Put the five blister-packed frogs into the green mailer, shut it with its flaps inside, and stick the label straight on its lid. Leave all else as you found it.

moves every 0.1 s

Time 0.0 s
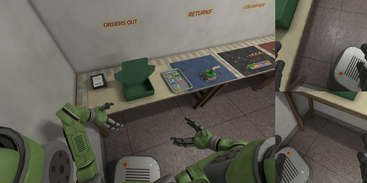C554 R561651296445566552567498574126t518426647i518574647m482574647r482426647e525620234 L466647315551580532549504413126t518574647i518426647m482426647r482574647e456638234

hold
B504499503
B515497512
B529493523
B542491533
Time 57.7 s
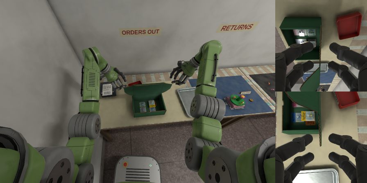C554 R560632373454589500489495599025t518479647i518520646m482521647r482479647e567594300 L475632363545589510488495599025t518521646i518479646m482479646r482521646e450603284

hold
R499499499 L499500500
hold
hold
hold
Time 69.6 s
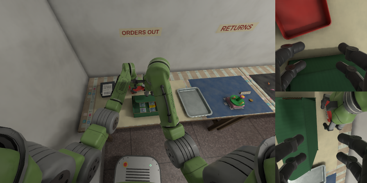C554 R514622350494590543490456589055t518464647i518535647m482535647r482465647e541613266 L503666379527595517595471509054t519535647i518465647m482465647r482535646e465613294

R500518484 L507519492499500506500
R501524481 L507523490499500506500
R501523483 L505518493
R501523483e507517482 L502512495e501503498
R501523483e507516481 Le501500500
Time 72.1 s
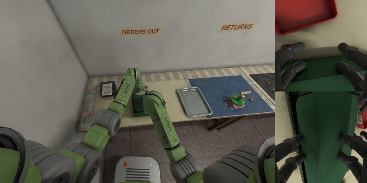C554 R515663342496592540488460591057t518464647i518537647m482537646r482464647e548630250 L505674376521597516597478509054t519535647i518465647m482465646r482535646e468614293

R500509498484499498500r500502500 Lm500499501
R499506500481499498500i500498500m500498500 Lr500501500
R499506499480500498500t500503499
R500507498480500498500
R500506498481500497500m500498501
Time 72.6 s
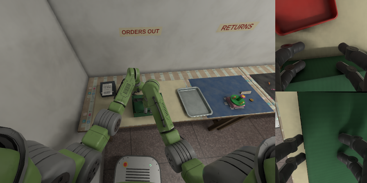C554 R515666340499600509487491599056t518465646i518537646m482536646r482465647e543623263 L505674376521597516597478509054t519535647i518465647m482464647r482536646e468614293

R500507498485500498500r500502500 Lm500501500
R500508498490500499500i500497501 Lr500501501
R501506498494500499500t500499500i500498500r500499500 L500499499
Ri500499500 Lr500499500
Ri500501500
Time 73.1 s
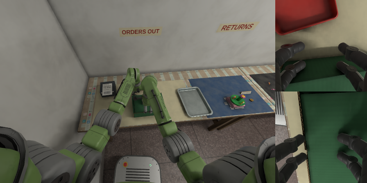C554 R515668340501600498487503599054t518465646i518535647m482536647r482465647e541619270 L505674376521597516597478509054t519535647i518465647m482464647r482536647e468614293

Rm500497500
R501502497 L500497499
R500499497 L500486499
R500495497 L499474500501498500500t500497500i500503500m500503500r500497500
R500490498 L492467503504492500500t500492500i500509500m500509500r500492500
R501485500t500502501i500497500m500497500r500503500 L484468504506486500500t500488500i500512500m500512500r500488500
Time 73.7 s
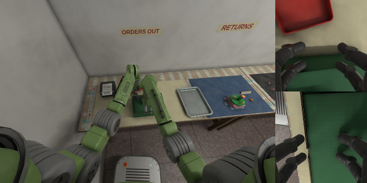C554 R515666339501600497487504599055t518465646i518536647m482534647r482465647e541618270 L504666377520596519597477513049t519533647i518468647m482467647r482533647e467612291

R503483502502500500500t500508501i500492500m500492500r500509500 L478475504508481499500t500488500i500512500m500513500r500488500
R506483505503500501500t500511501i500488500m500488500r500512500e501499503 L475483503510479498500t500497499i500504499m500505499r500496499e495504491
R510486509504500501500t500512500i500488500m500487500r500512500 L473491500511479497500t500494498i500510497m500510497r500490497
R513489512505500501500t500506500i500489500m500494500r500506500 L472495496512479496500t500499500i500501500m500501500r500499500
R515491514506500500500t500505500i500495500m500495500r500506500 L472498493511479495500t500496500i500505499m500505499r500495499
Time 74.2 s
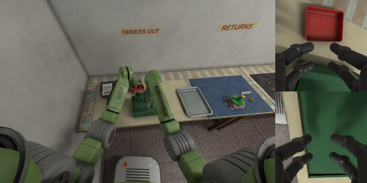C554 R519659344500600502487498599029t518478647i518523647m482521647r482477647e542617271 L491658378513590541585469542023t519521645i518481645m482481645r482519645e462618280

R515491514507499500500t500503499i500498499m500496499r500503499 L472499492511480495500t500495499i500507498m500507498r500493498
R515491514507499500500t500507498i500494497m500491497r500509497 L471501490512480494500t500501501i500499501m500499501r500501501
R515492513507500501500t500501500i500499500m500499500r500501500 L470503489512480494500t500498500i500503500m500503500r500497500
R515492513507500501500r500500501 L471503489512481493500t500502501i500496502m500496502r500504502
R515492513507500501500 L471503489513481492500m500497501
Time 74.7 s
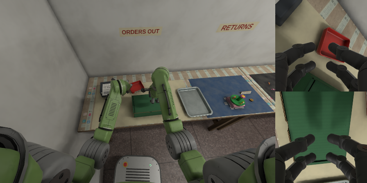C554 R527655352498599514486486598021t518482646i518519646m482517646r482482646e544619273 L476658374504578562562449560019t519519646i518483646m482483646r482517646e456627262

R515491514507500500500 L470504488513482491500i500497501
R515491514507500500500m500501500 L470504488514483490500
R515491514507500500500 L470504488514483489500
R514491513506500501500 L471504488514484489500
R514492513506500501500 L471504489515485489500
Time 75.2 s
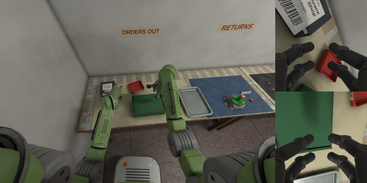C554 R534650360497597525487475596022t518481647i518519647m482519647r482481647e546620274 L460659369495561579532426559023t519520646i518481647m482480647r482520646e452632244

R513492512506500501500 L471504489516485488500
R511494510505500500500 L471504488516486487500
R509495508504500500500 L471504488516487487500
R507495506504500500500 L473504490515489488500
R506496504 L477503491513491489500
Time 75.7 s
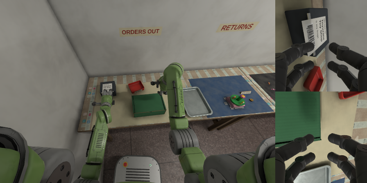C554 R539648366496595532487468594022t518481647i518519647m482519647r482481647e548621276 L447661364487542590504410542023t519520646i518481647m482480647r482520646e451635230

L486501495508495493500
R501500500501500500500
L499499500
hold
L500501499
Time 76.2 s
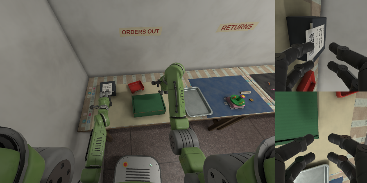C554 R541647367496594534487466593022t518481647i518519647m482519647r482481647e548621276 L442661363484534593494406534023t519520646i518481647m482480647r482520646e452636227

L499511501
L499521504
L498522507
L498515510
R500499499 L498507511
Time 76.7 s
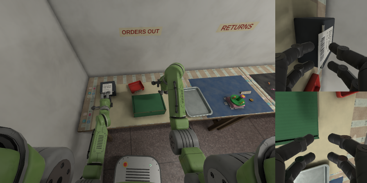C554 R541647367496594534487466593022t518481647i518519647m482519647r482481647e548621276 L441669366484534593494406533023t519520646i518481647m482480647r482520646e452638231

L498502511500500501500t500498500i500503500m500503500r500498500
L499499507t500496500i500505500m500505500r500495500
Lt500496500m500505500
L500498499t500496500i500505500m500505500r500495500
L500498499t500496500i500505500m500505500r500495500
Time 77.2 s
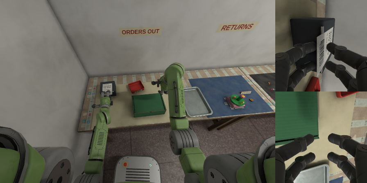C554 R541647367496594534487466593022t518481647i518519647m482519647r482481647e548621276 L440670369484534593495406534014t519516646i518485647m482485647r482515646e452638234

L500498500t500496500i500505500m500505500r500495500
L500498500t500496500i500505500m500505500r500495500
L500497500t500496500i500505500m500505500r500495500
Lt500496500i500505500m500505500r500495500
Lt500496500i500505500m500506500r500495500
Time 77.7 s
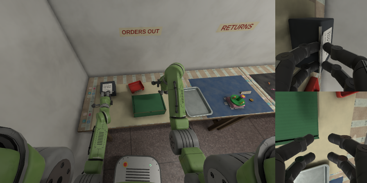C554 R541647367496594534487466593022t518481647i518519647m482519647r482481647e548621276 L440669369484534593495406534002t519510646i518492647m482491647r482509647e452638234

L500498499t500496501m500504500r500496500
L500495500t500499500i500501499m500502499r500499499
L500493500t500497498i500507497m500506497r500493497
L500489501499500500500t500494496i500512494m500512494r500488494
L500484500t500492496i500515493m500514493r500486493
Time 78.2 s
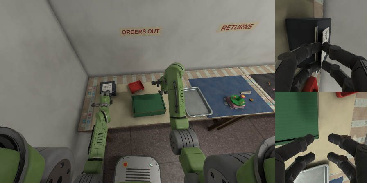C554 R541647367496594534487466593022t518481647i518519647m482519647r482481647e548621275 L440667370484535592495406534000t519507646i518495647m482494647r482507647e452638235

L500475500498500499500t500492496i500513493
L500469500496500499500i500512494
L500468501496500499500
L500473500496500500500
L500483500
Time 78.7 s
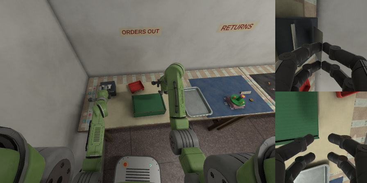C554 R541647367496594534487466593022t518481647i518519647m482519647r482481647e548621276 L440653370484540590494408539000t519507646i518495646m482495646r482506646e452635237

hold
hold
hold
hold
Re500496500
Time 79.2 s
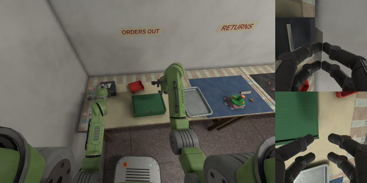C554 R541647367496594534487466593022t518481647i518519647m482519647r482481647e548621276 L440651370484541590494409540000t519507646i518495646m482495646r482506646e452635237

Re500488496 Le500503501
Re500482494 Le500505501
R500500499
hold
hold
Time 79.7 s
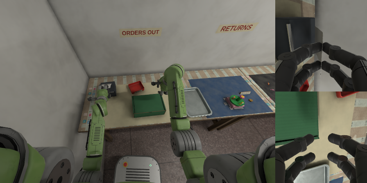C554 R540649367496594534487466593022t518481647i518519647m482519647r482481647e549618274 L440653370484540590494409540000t519507646i518495646m482495646r482506646e452637237

hold
hold
hold
L514498495e498506497
L529497490500502500500e496505494
L543496486499504499500
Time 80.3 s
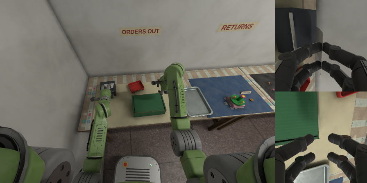C554 R541647367496594534487466593022t518481647i518519647m482519647r482481647e549617274 L448651368486541590494409540000t519507646i518495646m482495646r482506646e452637236

L551494484499504499500
L555495482499504500500
L556495482499505500500
L556495483499506500500
L556495483499505499500
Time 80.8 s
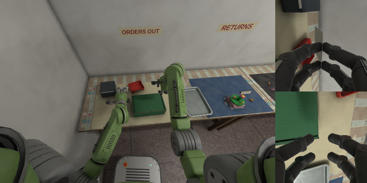C554 R540647367496594534487466593022t518481647i518519647m482519647r482481647e548617274 L476648360493542590497409542000t519507646i518495646m482495646r482506646e447636235

L556496483499505499500
L556495483499505499500
L556495483499505500500
L556496482499505500500
L553501481
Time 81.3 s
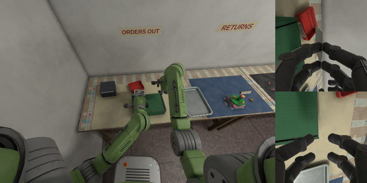C554 R540647367496594534487466593022t518481647i518519647m482519647r482481647e548617274 L505646351500543590500410543000t519507646i518495646m482495646r482506646e449637243

L548507481
L535520483499496500500
R498499499499500500500 L522528485499492500500
R492500502493500500500 L512527487500492499500
R485500506487500499500 L506520489500494499500
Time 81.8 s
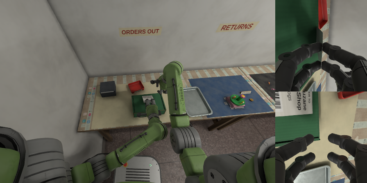C554 R539647367496595531487469594022t518481647i518519647m482519647r482481647e548616276 L519656345492544590496410543000t519507646i518495646m482495646r482506646e458638249

R478502508484500498500 L503517491500496500500
R475504506484500498500 L503514492500497500500
R474508501488500499500 L501509494
R473512497493500499500
R474516494497500500500
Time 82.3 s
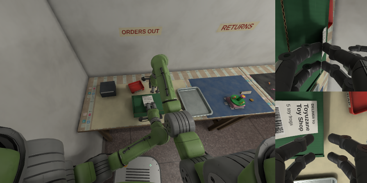C554 R526652368499600507486493599022t518481647i518519647m482519647r482481647e542606289 L520662341488544589494410543000t519507646i518495646m482495646r482506646e459638249

R475517493499500500500
R478517493
R481515495
R489508497 Lt500492496i500511495r500487494
R496502499
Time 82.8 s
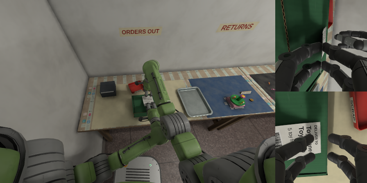C554 R517659366499600507486493599022t518481647i518519647m482519647r482481647e538609288 L520662341488544589494410543000t519507646i518495646m482495646r482506646e460638249

hold
hold
hold
hold
Lt500494497i500508497m500510495r500490496
Re500493499 Lt500496498i500505498m500508496r500493497e500501500
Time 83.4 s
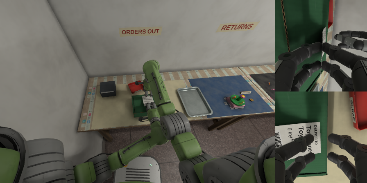C554 R517659366499600507486493599022t518481647i518519647m482519647r482481647e538609288 L520662341488544589494410543000t519507646i518495646m482495646r482506646e459638249

Lt500497499i500504499m500506498r500494498
R500503498e501491497 Lt500498499i500502499m500504498r500496498e500501500
R500511497502501500500e502499493 L500499500r500497499
R500517496503501500500e502506490 L500498501t500498499i500502499m500503498
R500517497503500501500e502509491 L500497502t500499500m500503499r500497499
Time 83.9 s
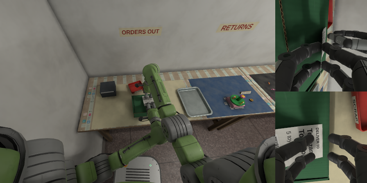C554 R517664365499600509487491599022t518481647i518519647m482519647r482481647e539608286 L520662342488544589494410543000t519508646i518494647m482494647r482507647e460639250

R501514498e502506494 L500497502i500502499r500498499
R501512498501500500500e501501497 L500497502m500503499e501501501
R500509498e500499498 L499498501t500499499i500501499m500502499r500499499
R499506499 Li500501500m500500499r500499500
Lt500501500i500499500m500499500r500501500
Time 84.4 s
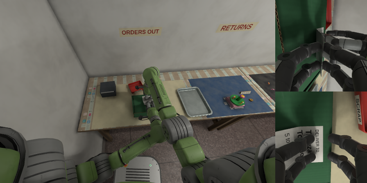C554 R517668366498599510487490599021t518482646i518519647m482519647r482482646e539608285 L520661343488544589494410543000t519508646i518493647m482493647r482507647e460639251

Lt500502500i500499500m500499500
Rt500498501r500499501 Lt500503500i500498500m500498500r500502500
R500505499r500498501 Lt500503500i500497500m500497500r500503500
Lt500507500i500491500m500490500r500508500
Lt500512501i500486500m500484500r500513500
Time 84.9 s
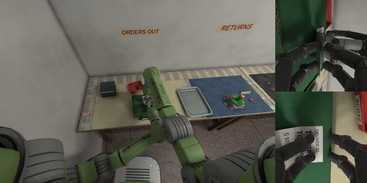C554 R517668366498599510487490599022t518482646i518519647m482519647r482482646e539608285 L520661343488544589494410543007t519513646i518490647m482489647r482511647e460639251

Rt500498501 Lt500509500m500483499
Rt500497501 Lm500486499
hold
hold
Rr500498501 Lm500499500
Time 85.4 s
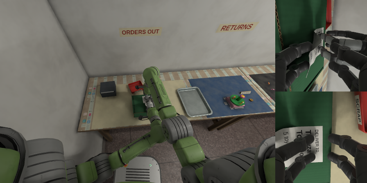C554 R517668366498599510487490599022t518482646i518519647m482519647r482481646e539608285 L520661343488544589494410543028t519522646i518477647m482472646r482522647e460639250

Lm500500501
Rr500497501 Lm500501501
Lm500502501
Rt501497502 Lm500503500
Rr500497502 Lm500504500
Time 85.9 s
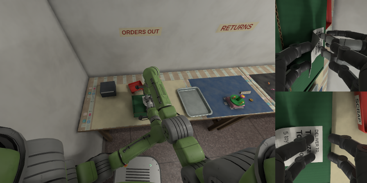C554 R517667366498599510487490599022t518481646i518519647m482519647r482481646e539608285 L520661343488544589494410543028t519522646i518477647m482474647r482522647e460639250

Lm500504500
Rt500496501
Lm500502500
Lm500502500
hold
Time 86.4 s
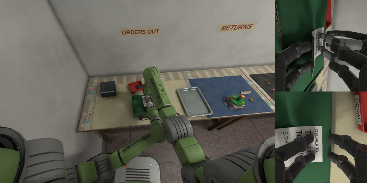C554 R517667366499599510487490599022t518481647i518519647m482519647r482481647e539608285 L520661343488544589494410543028t519522646i518477647m482478646r482522647e460639250

Le501492501
Le501489501
Le501489501
L500499498
L500498495500501500500m500499500
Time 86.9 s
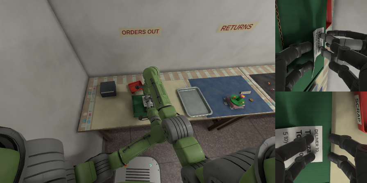C554 R517667366499599510487490599023t518481647i518519647m482519647r482481647e539608285 L520661343488544589494410543028t519522646i518477647m482479647r482522647e460638250

L501498492501502500500
L501498490501502500500
Rr500498501 L502498487501503500500
L503498484501504500500m500503498
Ri500499500m500499500r500501500 L503499481501505500500
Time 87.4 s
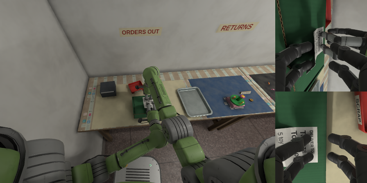C554 R517667365499600510487490599027t518476647i518519647m482519647r482478647e539608285 L520661338492542591497409541028t519522646i518477647m482476648r482522647e457639248

Rt500503499r500503499 L503498479501505499500
Rt500504499r500504499 L504497475m500504497
Ri500499500 L504495474m500501499
L502497483500501500500
L501499494
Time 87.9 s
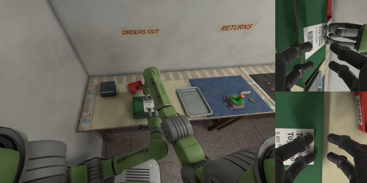C554 R517668366498599510487490599022t518481646i518518646m482518647r482482646e539608286 L522659328496541591498409540028t519522646i518477647m482479646r482522647e452639247

Lm500499501
hold
hold
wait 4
R500498500 L491498496t500505501i500496500m500495500r500505500
R501491496 L481495491499500500500t500511501i500490500m500489500r500511500
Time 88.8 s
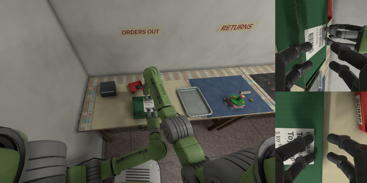C554 R517667365498600510487490599021t518481646i518518646m482518647r482482646e539608285 L521660327496541591498409541029t519523646i518477647m482477647r482523647e451639246

R508491476497502499500 L468494488497500500500t500510500
R514497457493504499500t500501500i500501500m500501500r500499500 L459494486495500500500
R512507464494504499500 L454494485494499500500
R505512484497502500500 L454494486493499499500t500501500
R501510497 L455494489493499499500
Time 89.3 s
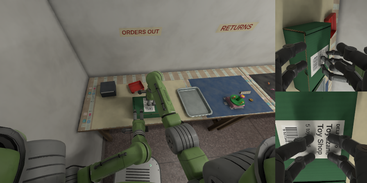C554 R522668353499600504491496600022t518481646i518519647m482519647r482481646e542609277 L501657321496549587497413549049t519533647i518468647m482467647r482533647e432635239

R500503501 L457495491494500500500
R500497500r500500501 L466497493496500500500
R499491496m500502501 L476498494497499500500
R493491480 L487498496
R488497466m500501500e501509473 Le497497498
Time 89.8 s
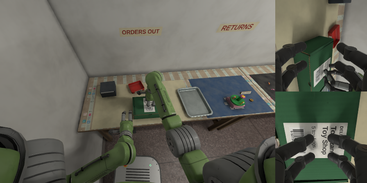C554 R520666348499600503491497600021t518481646i518519646m482519647r482481647e543608273 L485655316497556583496417556049t519533647i518468647m482467647r482533647e420629228

R491506471e501512478
R496512487e501511492 Le501500501
R499510498
R500503501
R500497501r500501500
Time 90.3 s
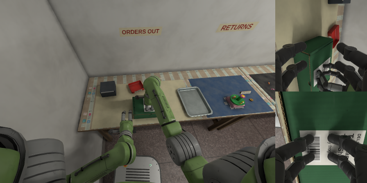C554 R518668343500600503491497600021t518481646i518519646m482519646r482480647e543611269 L485655316496556583496417556049t519533647i518468647m482467647r482533647e420628229

R502491501
R509491501
R516496500
R513506499
R506511499
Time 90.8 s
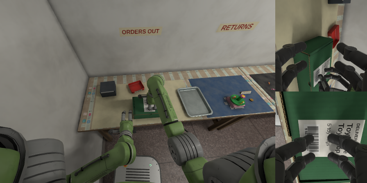C554 R523667344499600503491497600021t518481646i518519646m482519646r482481647e544611268 L485655316496556583496417556049t519533647i518468647m482467647r482533647e419628229

R501510499
R500503499
R500497499
R500491499
R500491500
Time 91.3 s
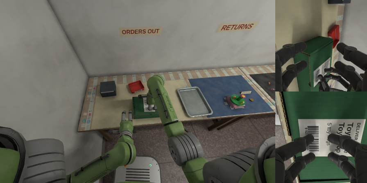C554 R523666343499600503491497600022t518481646i518519646m482519646r482481646e544611268 L485655316496556583496417556049t519533647i518468647m482467647r482533647e420628229

hold
hold
hold
hold
L501499498
hold
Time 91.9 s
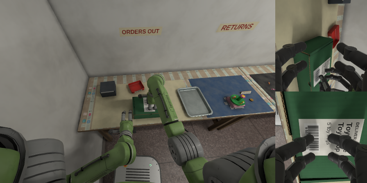C554 R523666344499600503491497600022t518481646i518519646m482519646r482481646e544610268 L485655316496556583496417556049t519533647i518468647m482467647r482533647e419628229

hold
L500500499
hold
R501497499
R502489499e500500500 Le500499500
R505480498502500500500t500496500i500503500m500503500r500496500e502502497 Le500498500
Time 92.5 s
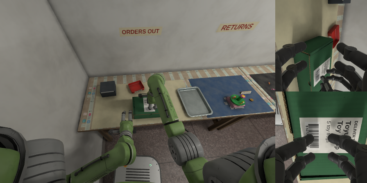C554 R523663344499600503491497600022t518481646i518519646m482519646r482481646e544610268 L485655316496556583496417556049t519533647i518468647m482467647r482533647e419628229

R518477495507500500500t500491500i500509500m500509500r500491500
R532479491512500501500t500486500i500514500m500513500r500486500
R540481488515500501500i500511500
R543483487516500501500t500494500
R543486488516500501500
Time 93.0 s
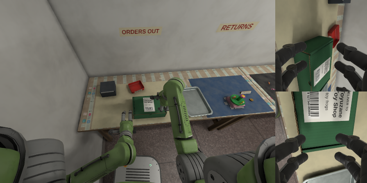C554 R540653340497596526492473596049t518467646i518532647m482532647r482467647e550614253 L485655316496556583496417556049t519533647i518468647m482467647r482533647e419627230

R540487489515500500500
R533488491512500500500
R524491494509500500500
R513496497505500499500
R504499499
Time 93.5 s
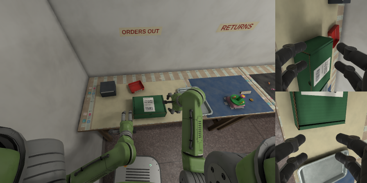C554 R554648337496591542492458590050t518467646i518533647m482533647r482467646e550617239 L485655316496556583496417556049t519533647i518468647m482467647r482533647e419627230

hold
hold
hold
hold
hold
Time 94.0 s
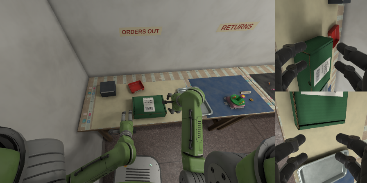C554 R553648337497591542492458590050t518467646i518533647m482533647r482467646e550617239 L485655316496556583496417556049t519533647i518468647m482467647r482533647e419627230

hold
hold
hold
hold
